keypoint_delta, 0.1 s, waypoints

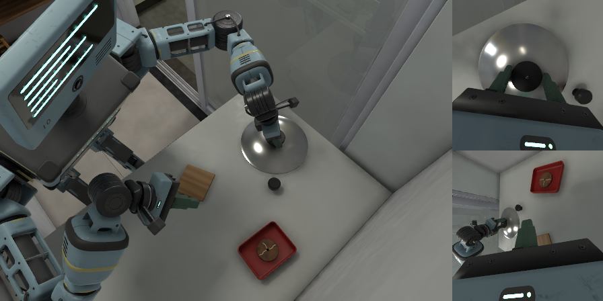R -89 748 248, 72 68 14, -39 56 -74, 0. L 157 921 536, 34 94 2, 8 -1 -100, 63. Base. Camera 976, -1 89 46, 100 1 0

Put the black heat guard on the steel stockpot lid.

L500503500498500509502501489 B500500500
